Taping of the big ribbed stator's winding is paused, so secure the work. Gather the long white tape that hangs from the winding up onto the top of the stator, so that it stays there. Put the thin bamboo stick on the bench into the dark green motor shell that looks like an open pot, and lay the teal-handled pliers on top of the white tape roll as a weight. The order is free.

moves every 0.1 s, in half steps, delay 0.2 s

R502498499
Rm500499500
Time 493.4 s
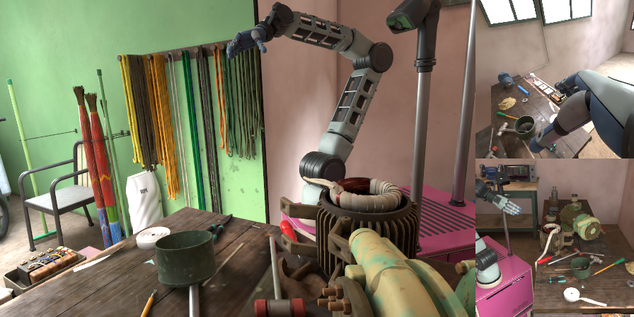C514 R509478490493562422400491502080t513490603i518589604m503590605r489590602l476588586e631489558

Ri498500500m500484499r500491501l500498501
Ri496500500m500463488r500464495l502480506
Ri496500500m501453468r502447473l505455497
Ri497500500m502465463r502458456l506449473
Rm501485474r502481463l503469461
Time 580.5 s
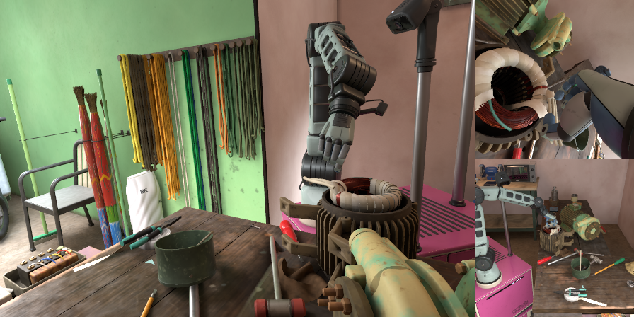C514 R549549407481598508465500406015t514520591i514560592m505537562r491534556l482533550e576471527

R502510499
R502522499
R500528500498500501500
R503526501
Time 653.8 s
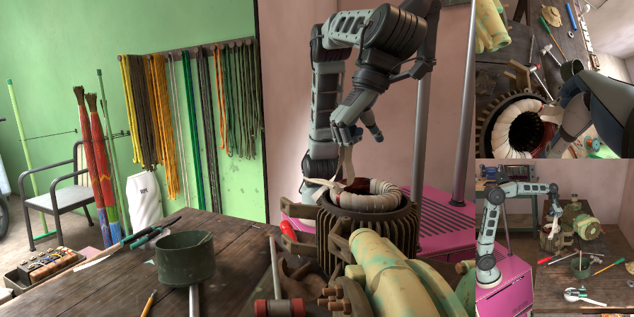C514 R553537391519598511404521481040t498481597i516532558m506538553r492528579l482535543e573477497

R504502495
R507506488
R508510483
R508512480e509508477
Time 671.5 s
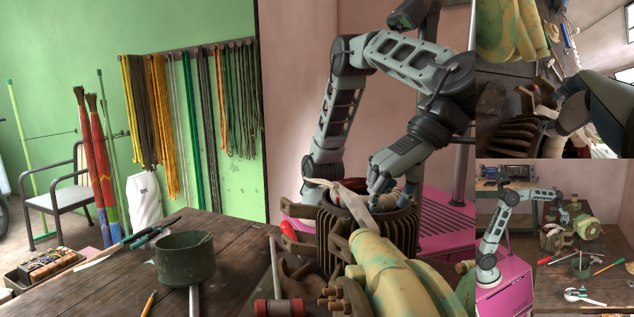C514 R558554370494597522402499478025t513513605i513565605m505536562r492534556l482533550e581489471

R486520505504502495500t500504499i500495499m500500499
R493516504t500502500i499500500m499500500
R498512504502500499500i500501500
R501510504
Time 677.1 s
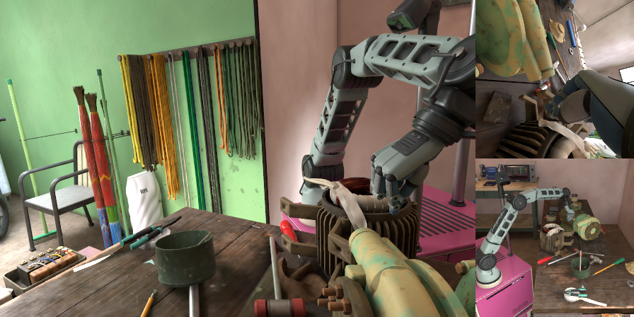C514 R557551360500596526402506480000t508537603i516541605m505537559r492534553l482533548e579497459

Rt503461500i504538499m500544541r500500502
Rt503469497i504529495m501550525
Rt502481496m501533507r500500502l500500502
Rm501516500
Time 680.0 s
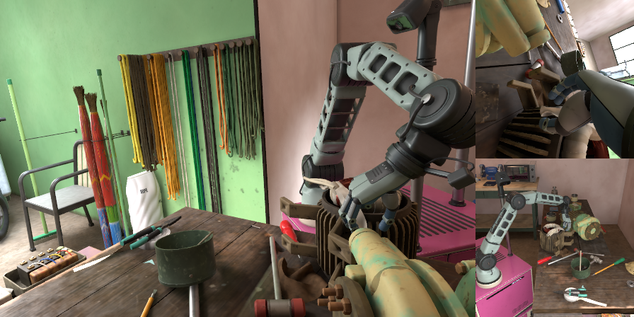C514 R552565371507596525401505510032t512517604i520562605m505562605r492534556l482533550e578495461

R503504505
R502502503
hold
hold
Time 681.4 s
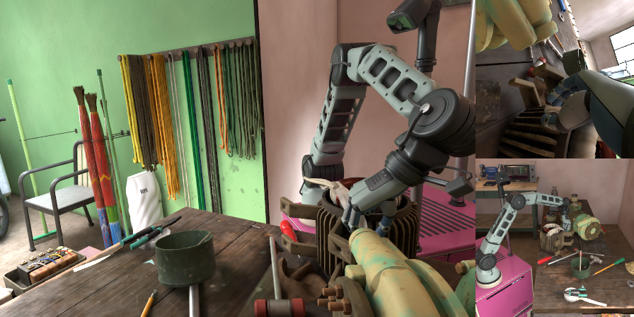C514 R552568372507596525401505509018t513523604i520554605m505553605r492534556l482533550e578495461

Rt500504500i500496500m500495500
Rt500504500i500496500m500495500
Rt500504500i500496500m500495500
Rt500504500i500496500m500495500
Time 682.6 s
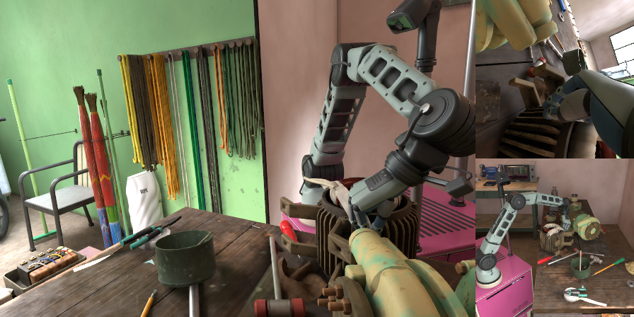C514 R552568372507596525401505509000t513533606i521541605m506541607r492534556l482533550e578495461

Rt502524490i496490495m498488492l501500498
R501494502m498488493l501500498
R503490501i496491496r500500498l501500498
R502486499r500500498
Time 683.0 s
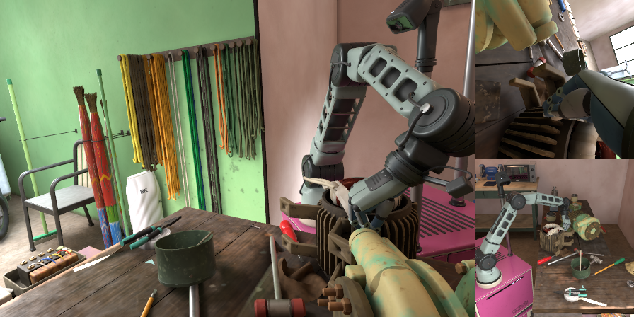C514 R552568372507596525401505509000t513536606i521540605m505541606r492534554l482533549e578495461

R502484499r500500498l500500498
R503480498t500520492r500500498l500500498
R502478496r500500498
R504474495r500500498l500500498
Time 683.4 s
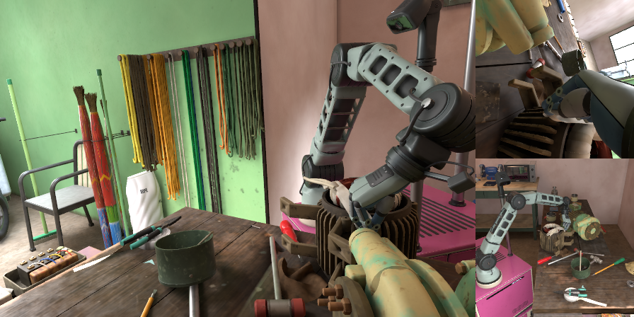C514 R552566371507596525401505509000t515538605i522540605m505540606r492534552l483533547e578495461

R504472495r500501498
R506472491498496501500l500501498
R505472489498494501500
R507474488497492499500r499501499
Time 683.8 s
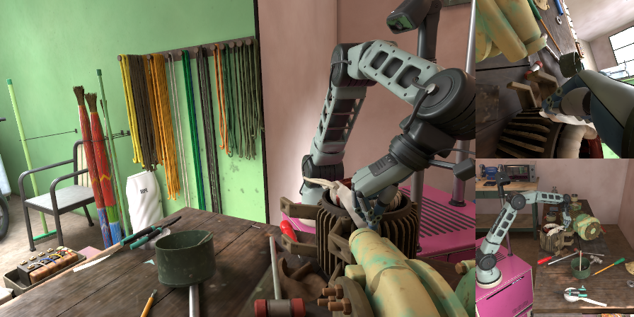C514 R553560370507596525401505509000t515540605i522540605m505539606r492534549l482533544e578496461

R507476486494488499500l500501500
R508478483493488500500
R508482483494488502500r500501499l500501500
R509482484494486502500
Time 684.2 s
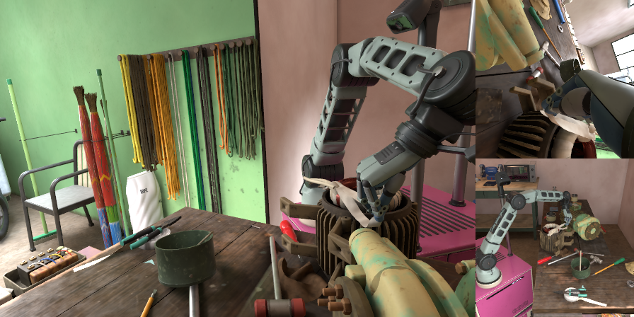C514 R554555367506597523400505503000t515540605i523540605m505538606r491535548l482534543e578495461

R507482486494486499500
R505484487494490499500
R505488489496492501500
hold
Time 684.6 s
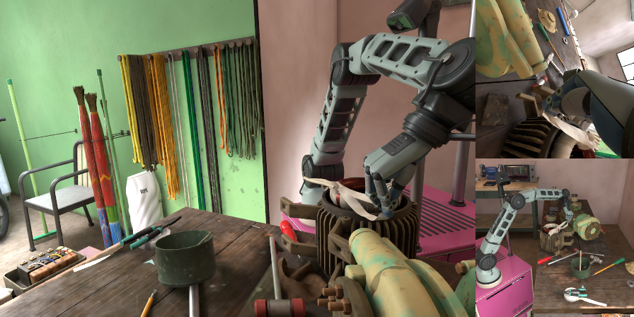C514 R555552363503598520400505493000t515540605i523540605m505538605r491536547l482535543e578495462

hold
hold
hold
hold
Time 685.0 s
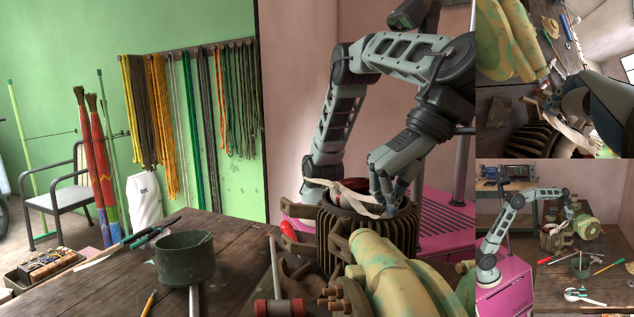C514 R556550361503598518401505489000t515540605i523540605m505538605r492536547l482535543e579495462

hold
R500486510497498499500
R498474516493498497500
R496464522489498498500
R495460528486496497500
R492460534484496498500
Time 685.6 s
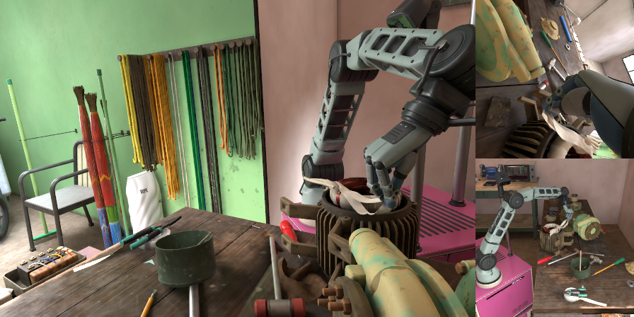C514 R555547363504599515401505488000t515540605i523540605m505538605r492536547l482535543e578493465

R491462537483496497500
R490468543483496497500
R491472547483496497500
R491478547483498497500
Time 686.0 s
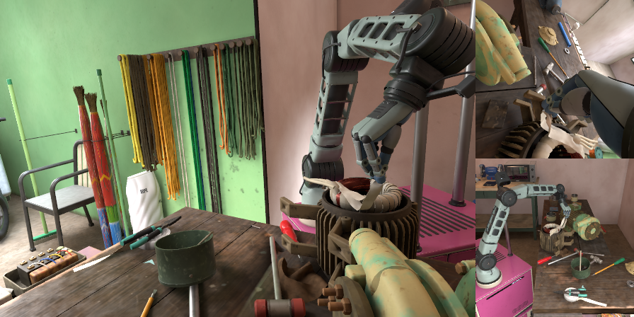C514 R553539370505600503401506484000t515540605i523540605m505537605r492536547l482535543e577485477

R489482548482498498500
R490490550482496498500
R490494553482496495500
R489500551483496497500
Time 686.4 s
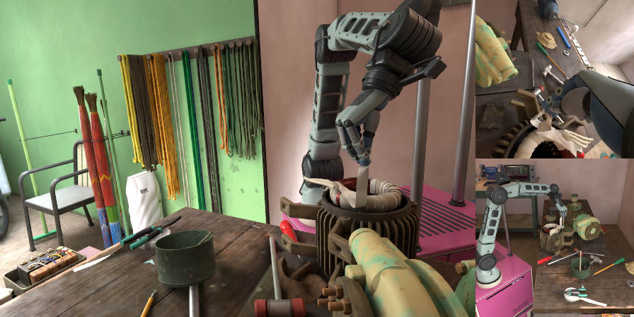C514 R551536379507599490402505481000t515540605i523540605m505536605r492536547l482535543e575478493

R488506549483498497500
R489510548483498497500
R489514548486498497500m499494496
R491518547486498497500
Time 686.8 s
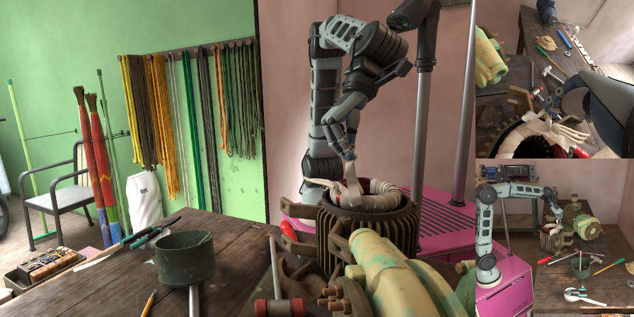C514 R548537390511597478403506478000t514540605i522540605m505536604r492536547l482535543e574474509

R490522546486498497500
R491524540488500496500
R492526534489500498500
R495522528491500497500
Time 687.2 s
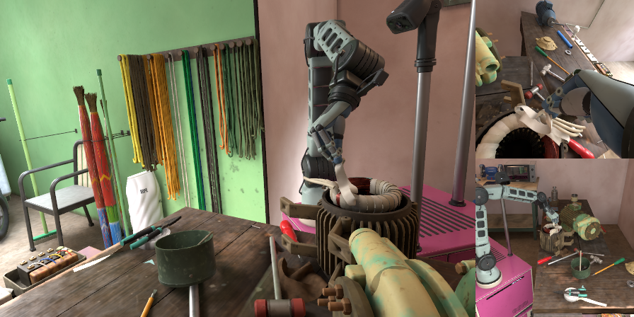C514 R546541399513594468403505476000t515540605i522540605m505535604r492536547l482535543e573472522

R498518523493498497500
R498514518494498499500
R497508514496500501500
R500504507
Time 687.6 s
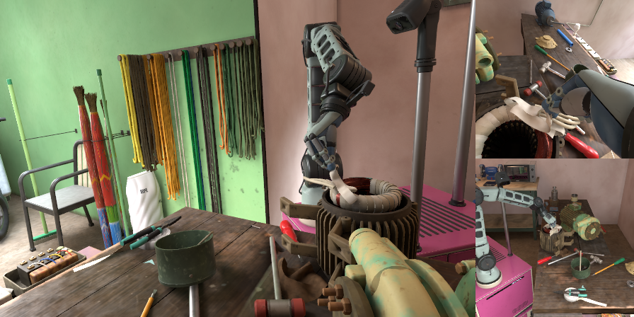C514 R545546404515591462403506475000t515540605i522540605m505535604r492536547l482535543e573471529

hold
hold
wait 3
R500500500
hold
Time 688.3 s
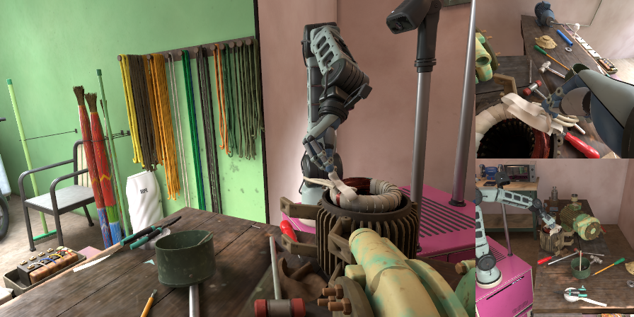C514 R544547406515591461403505475000t514540605i522540605m505535604r492536547l482535543e573471531

R502498499
R502498499
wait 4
R498502508499500498500
R494506516
R492508517
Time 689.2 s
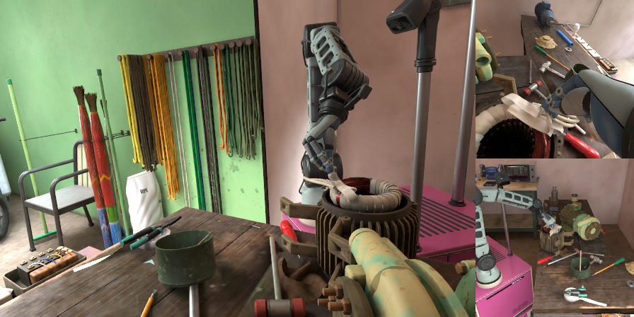C514 R544547405515591461403505475000t514540605i522540605m505535604r492536547l482535543e573471530

R494508516
R495504511
hold
hold
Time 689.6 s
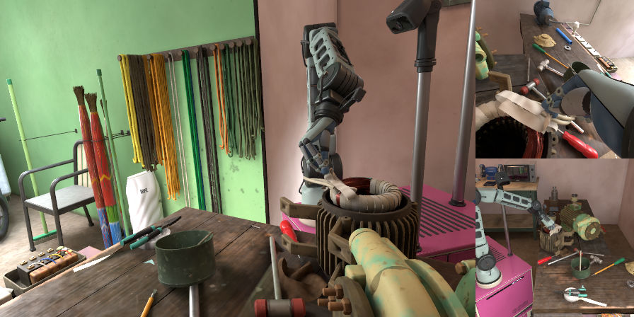C514 R542549409516590460403506475000t514540605i522540605m505535604r492536547l482535543e574471533

R503498501
hold
Rt500517492m499495497
Rt499508496i497497498m500502499r500500501l500500501
Rt498490500i499509501m501517502r500499503l500499502
Rt498476501i498520501m501525502r500497506l501498506
Rt498476501i498518500m500523502r500498507l500499504
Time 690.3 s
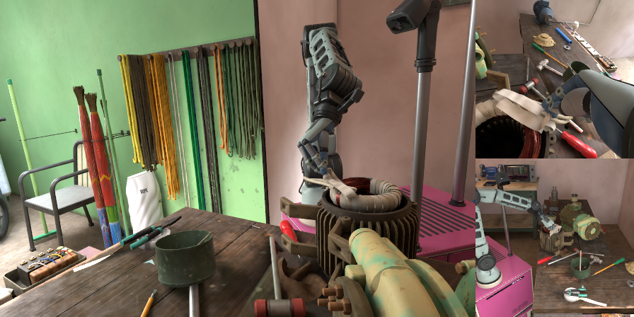C514 R542549409516590460403506475000t515541604i523541605m505536604r492536547l482535543e574471533

Rt499481500m500516500
Rt500492499i499506499m500506499l500500501
Rm500502500
Rt500499500l501499502
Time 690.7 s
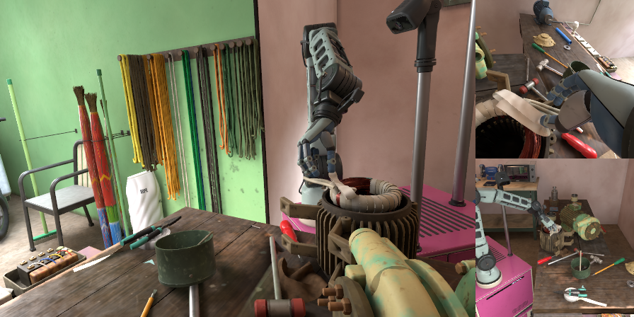C514 R542549409516590460403506475028t513519605i521560606m505561605r492533554l482534548e574471533

hold
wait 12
R498492501498502501500
R494486502
R493482504
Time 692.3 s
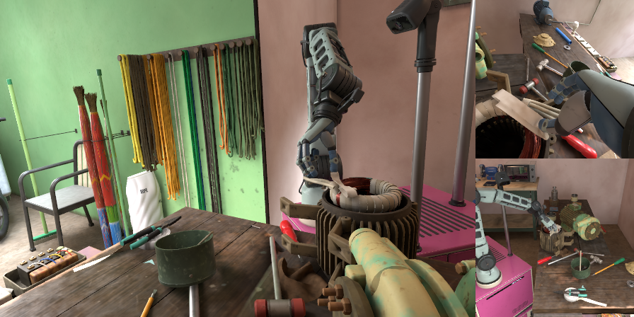C514 R542549409516590460403506475034t513516604i520563605m505563605r492534555l482533550e574471533

R493478504501500502500
R496476505
R496476505
R498478504
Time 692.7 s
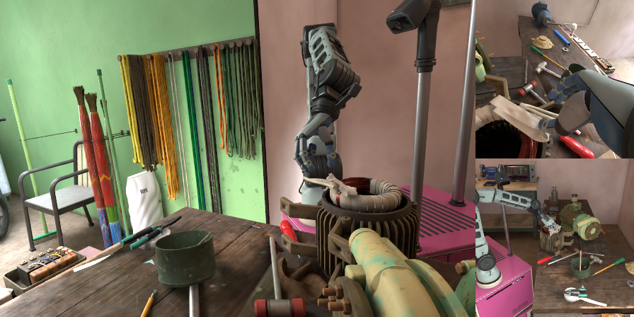C514 R541546410515590460403505475034t513516604i520563605m505563605r492534555l482533550e574471535

R498484504
R499492503
hold
hold
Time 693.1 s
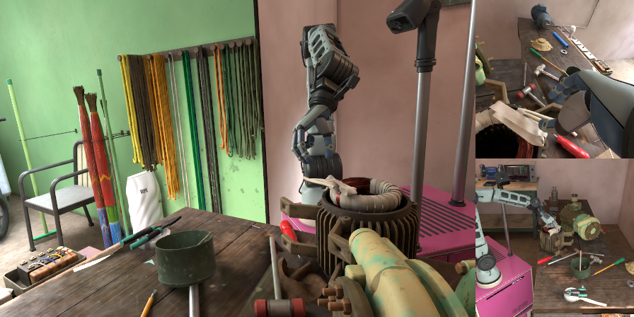C514 R540542411515590460403505476034t513516604i520563605m505563605r492534555l482533550e574471537

R498480504t500491500i500509500m500509500
R496462508t500483500i500517500m500517500
R495446513500498500500t500479500i500520500m500524500e492502527
R491438518503494501500t500482499i500515500m500518500
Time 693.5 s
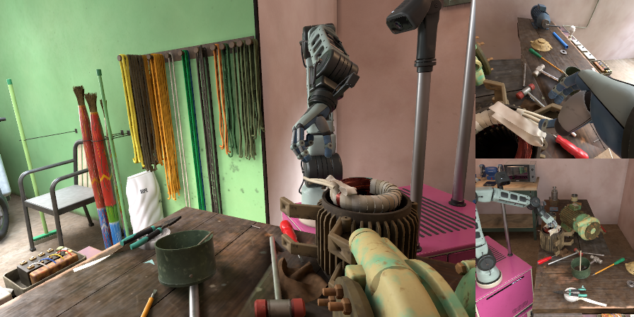C514 R539540411515591460403505476038t513514604i520565605m505565605r492534555l482533550e574471538

R488434525504488502500t500489498
R482438531506486501500i500505499
R482442534507482503500m500501500
R480446535508480504500
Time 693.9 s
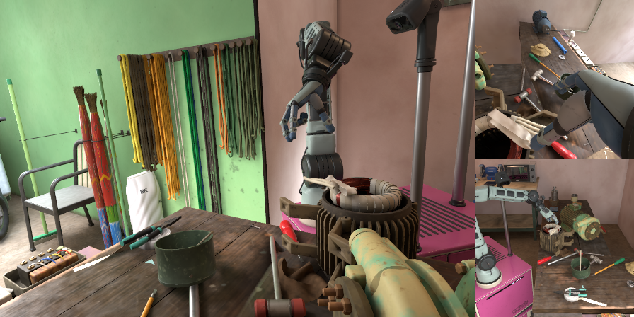C514 R537527415516591462404505471080t512491604i520587605m506588605r492534555l482533550e572472544

R482454531507482503500
R487462523506486501500
R495478513503492501500
hold
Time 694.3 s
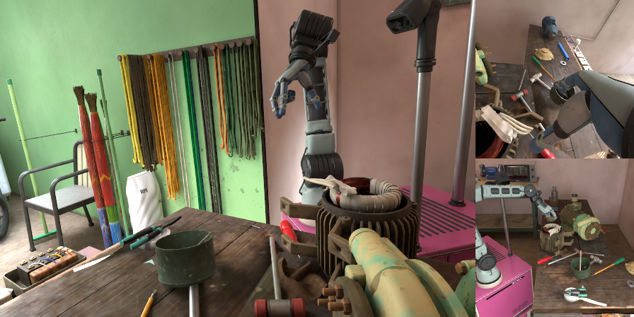C514 R533516423519593469409505459080t513489603i520589604m506589605r492534555l482533550e571473551

hold
R502500499
hold
hold
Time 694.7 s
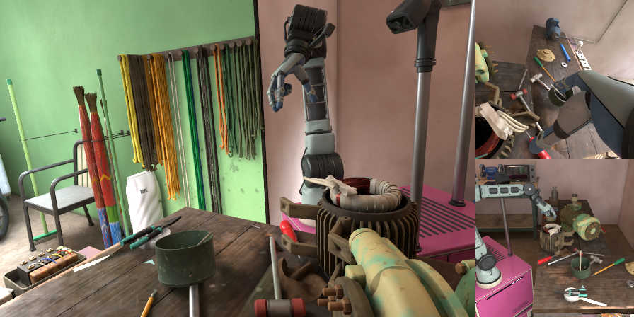C514 R532514424520594471411505456080t512489603i520589604m506589605r492534555l482533550e571473552

hold
hold
hold
hold
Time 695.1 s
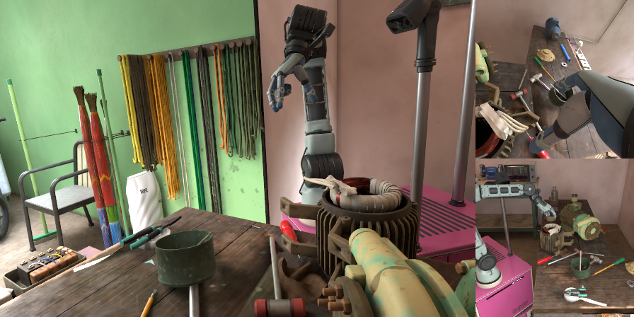C514 R532514424520594471411505456080t512489603i520589604m506589605r492534555l482533550e571473552

hold
hold
hold
hold
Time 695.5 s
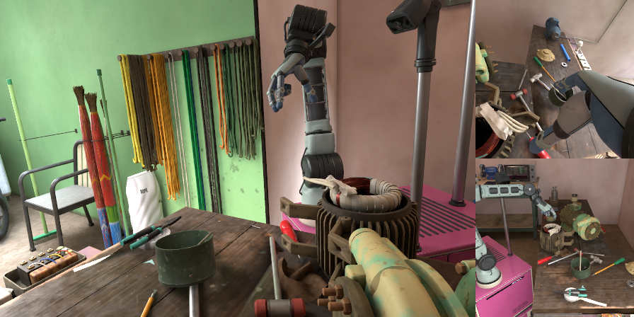C514 R532514424520594471411505456080t512489603i520589604m506589605r492534555l482533550e571473552

done
